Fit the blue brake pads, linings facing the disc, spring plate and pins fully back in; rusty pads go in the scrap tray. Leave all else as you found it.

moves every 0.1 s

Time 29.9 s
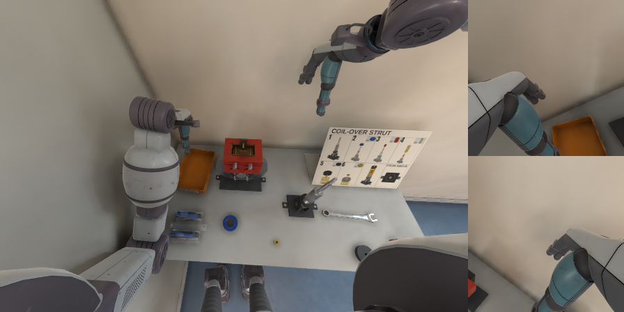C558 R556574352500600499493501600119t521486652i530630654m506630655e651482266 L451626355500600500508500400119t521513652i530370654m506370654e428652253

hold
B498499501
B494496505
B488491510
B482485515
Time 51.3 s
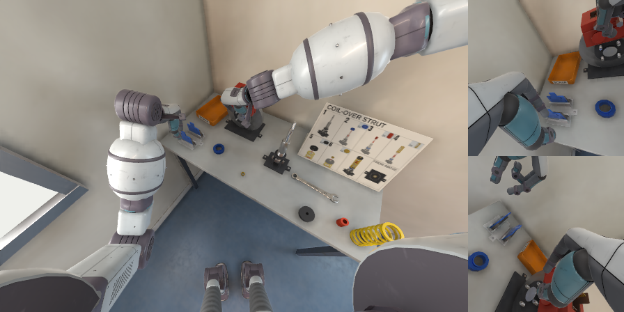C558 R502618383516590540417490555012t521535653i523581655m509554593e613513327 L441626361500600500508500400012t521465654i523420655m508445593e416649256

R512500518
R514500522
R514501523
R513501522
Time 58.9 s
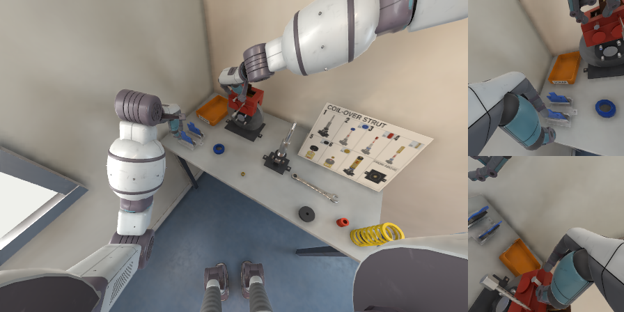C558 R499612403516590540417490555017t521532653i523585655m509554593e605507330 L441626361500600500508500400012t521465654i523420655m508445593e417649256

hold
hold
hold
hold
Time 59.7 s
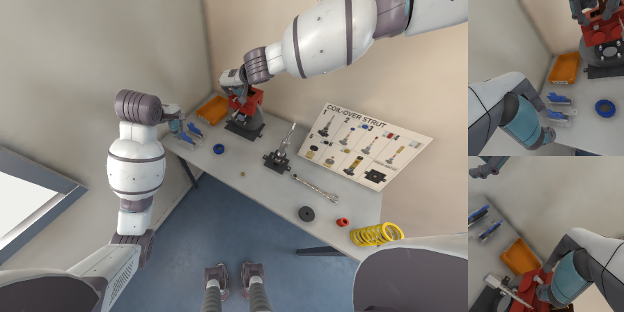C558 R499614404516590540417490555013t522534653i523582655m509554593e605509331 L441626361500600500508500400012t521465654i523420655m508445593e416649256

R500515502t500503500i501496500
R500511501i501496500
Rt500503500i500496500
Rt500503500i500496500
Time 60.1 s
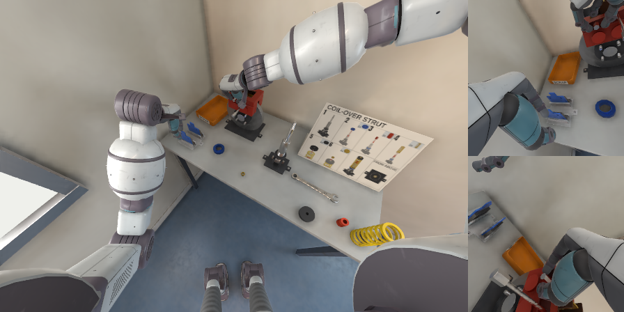C558 R499619404516590540417490555007t522538653i524577655m509554593e604513332 L441626361500600500508500400012t521465654i523420655m508445593e416649256

Rt500503500i500496500
R501501501t500503500i501496500
Rt500503500i500501500
Rt500503501i500501500
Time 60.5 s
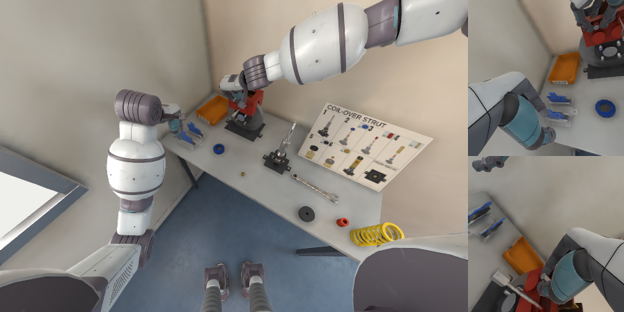C558 R500619404516590540417490555002t522541653i524574655m509554593e605513332 L441626361500600500508500400012t521465654i523420655m508445593e416649256

Rt499503501
Rt500504500
R500501501t500506500
Rt500504499i500496499
Rt500510497i501489497m500500497
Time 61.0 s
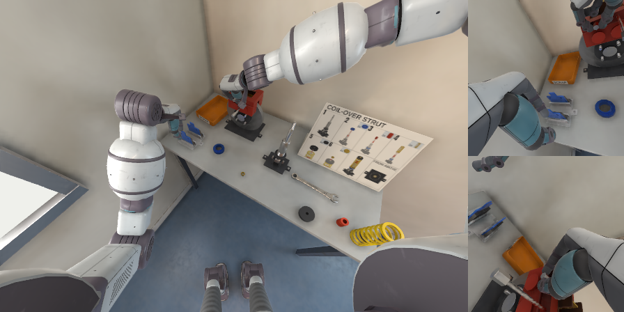C558 R500619404516590540417490555000t522545654i524575655m509554593e604513332 L441626361500600500508500400012t521465654i523420655m508445593e416649256

Rt501517494i503482494m500499496
Rt502520493i504480493
Rt502520493m500500496
Ri503481493m500500496
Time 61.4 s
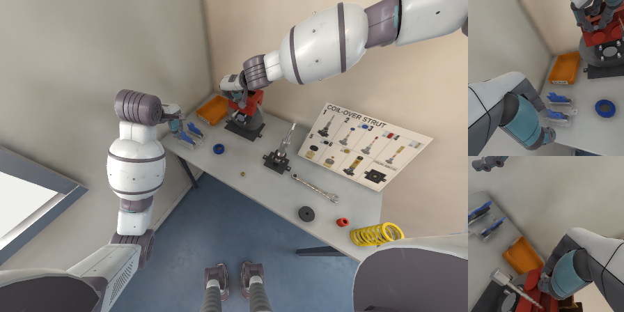C558 R500619404516590540417490555000t522546653i525573655m509554588e604513332 L441626361500600500508500400012t521465654i523420655m508445593e416649256

Rm500500496
R499501500m500500496
R498500498
R496500495m500500496
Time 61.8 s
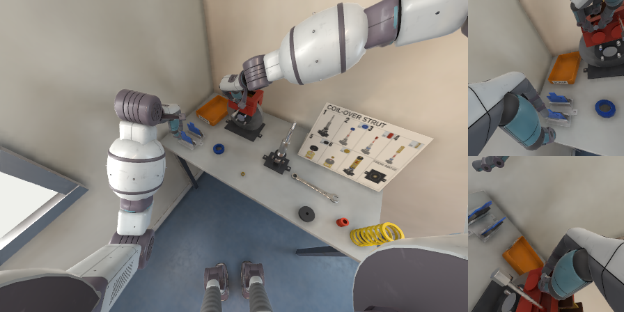C558 R499619404516590540417490555000t521546653i524573655m509554583e604513332 L441626361500600500508500400012t521465654i523420655m508445593e416649256

R494500492
R493500488m500501497
R491499486e501507501
R491499485e501508501
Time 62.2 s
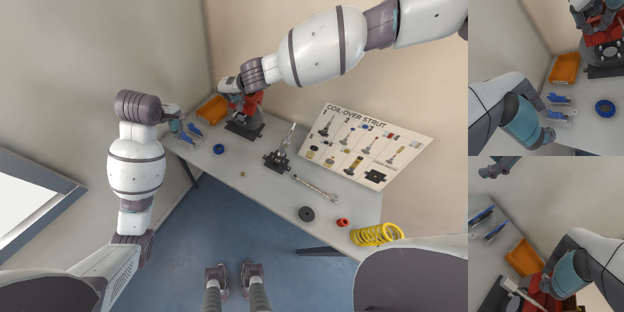C558 R497619400516590540417490555000t520546653i524573655m509555580e605514332 L441626361500600500508500400012t521465654i523420655m508445593e416649256

R492500487t505520493m500501498e500505501
R494499491
R496500494
hold
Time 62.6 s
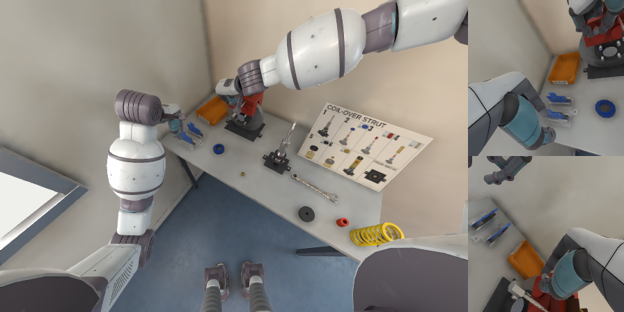C558 R496619397516590540417490555000t520546653i525573655m509556578e605515332 L441626361500600500508500400012t521465654i523420655m508445593e416649256

hold
hold
R497499496
R495499493
R492499488
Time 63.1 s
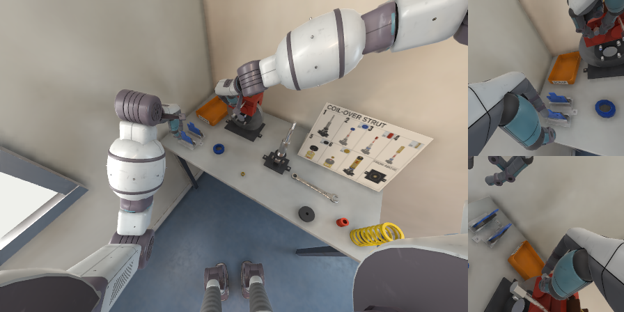C558 R495619397516590540417490555000t520546653i525573655m509556578e604515332 L441626361500600500508500400012t521465654i523420655m508445593e416649256

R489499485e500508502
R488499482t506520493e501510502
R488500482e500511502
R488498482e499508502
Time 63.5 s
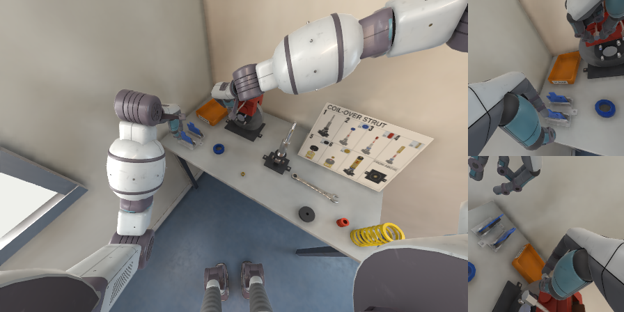C558 R492619391516590540417490555000t520546653i525573655m509556578e604518333 L441626361500600500508500400012t521465654i523420655m508445593e416649256

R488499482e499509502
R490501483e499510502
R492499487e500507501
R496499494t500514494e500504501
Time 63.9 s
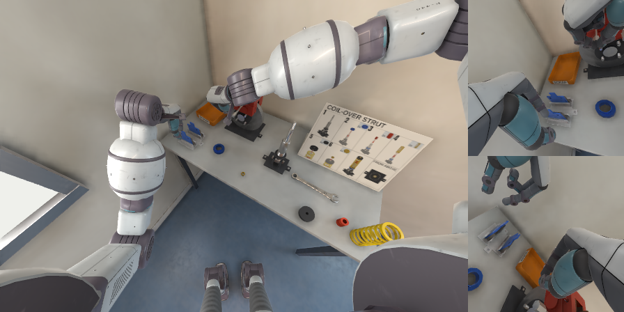C558 R488619385516590540417490555000t523552652i526567653m509556578e604522334 L441626361500600500508500400012t521465654i523420655m508445593e416649256

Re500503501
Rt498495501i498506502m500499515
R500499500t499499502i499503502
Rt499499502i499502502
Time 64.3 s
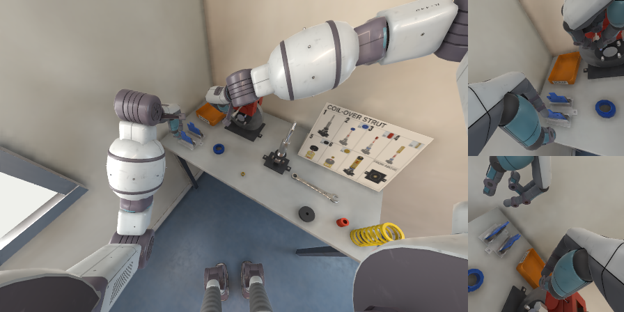C558 R487619384516590540417490555000t522550652i524570654m509554589e604522334 L441625361500600500508500400012t521465654i523420655m508445593e416649256

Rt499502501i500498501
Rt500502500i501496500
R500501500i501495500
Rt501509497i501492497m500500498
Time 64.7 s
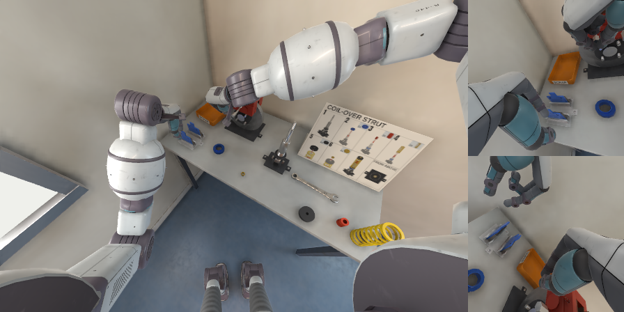C558 R487619384516590540417490555000t521550654i525568655m509555593e604522334 L441626361500600500508500400012t521465654i523420655m508445593e416649256

Ri501492497m500499496
Rt500505499i500497499
Rt500503499m500500497
R501498501t500498500i500501500m499500500
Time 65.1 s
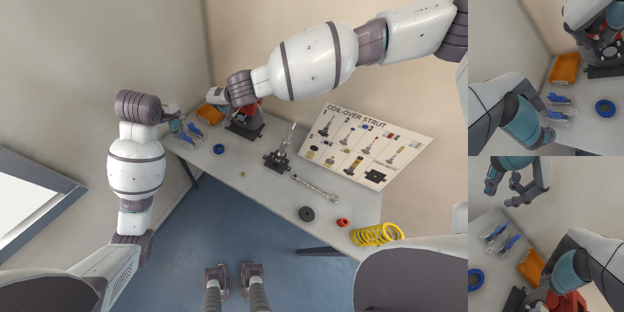C558 R487619384516590540417490555000t521552653i525568655m509554589e604523334 L441626361500600500508500400012t521465654i523420655m508445593e416649256

R501497502t500490500i499508500m500500503
R501498502t500485500i498513500m500500504
R501502502i499511500
R502503504
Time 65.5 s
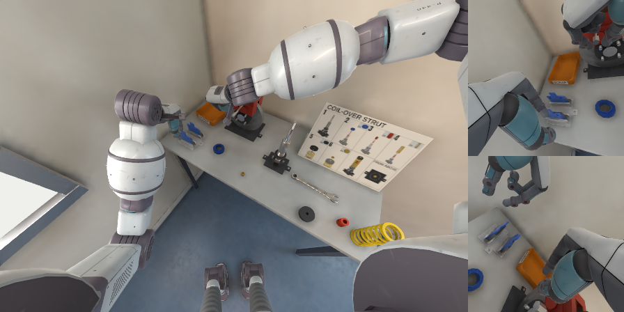C558 R488618385516590540417490555004t521541653i523577655m509554592e604522334 L441626361500600500508500400012t521465654i523420655m508445593e416649256

R504502507
R505501509
R506501510
R505501509
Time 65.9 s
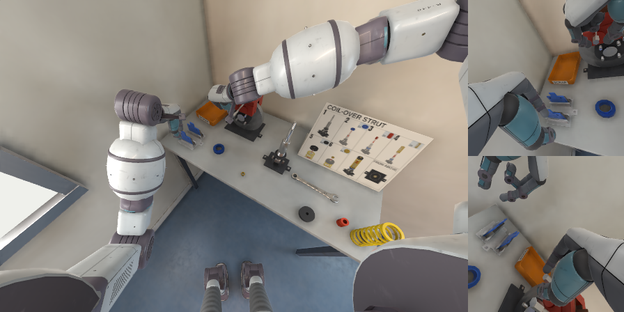C558 R489619388516590540417490555010t521536653i523580655m509554593e605522333 L441626361500600500508500400012t521465654i523420655m508445593e416649256

R505500508
R503500505
hold
hold
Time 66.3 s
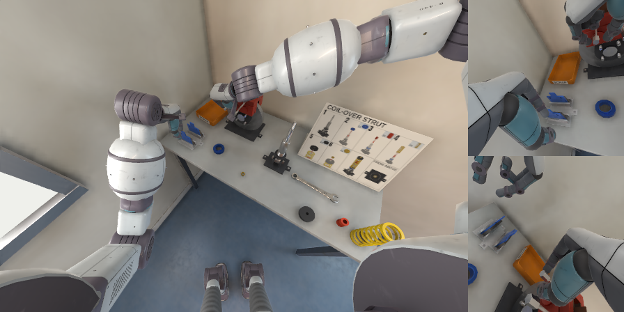C558 R491619390516590540417490555011t521536653i523580655m509554593e606522333 L441626361500600500508500400012t521465654i523420655m508445593e416649256

Rt500501500i500499500
R498500499t500505500i500495500
Rt500506500i500494500
R498499499i500494500
R499499500t500505500i501494500
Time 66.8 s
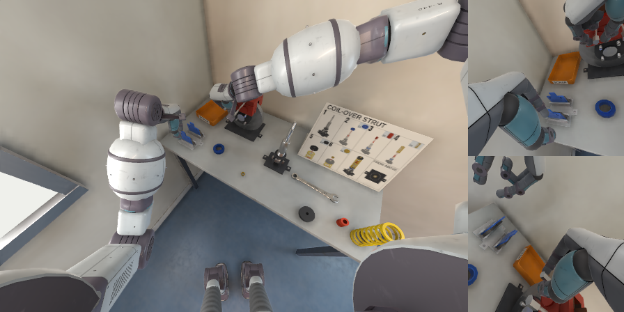C558 R490619390516590540417490555004t521541653i524575655m509554593e605522333 L441626361500600500508500400012t521465654i523420655m508445593e416649256

Rt500504500i501493500
Rt500500499i500498500
Rt501506498i501492497m500500499
Rt502514495i503485494m500500496
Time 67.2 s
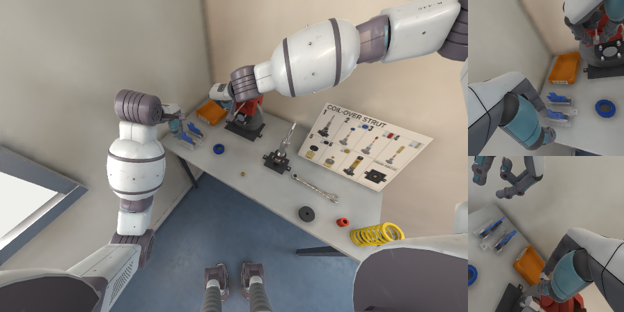C558 R490619390516590540417490555001t521542653i524572656m509554593e605522333 L441626361500600500508500400012t521465654i523420655m508445593e416649256

Rt502519494i503481492
Ri503482493m500500496
Rm500500496
Rm500500496
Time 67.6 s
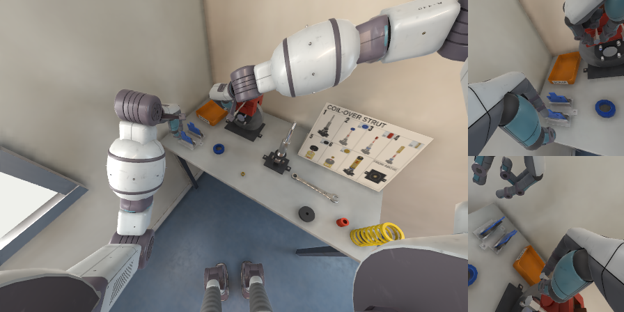C558 R490619390516590540417490555000t521543653i524570655m509554587e605522333 L441626361500600500508500400012t521465654i523420655m508445593e416649256

Rm500500496
R499500498
R498500496t502519494m500500496
R496499493
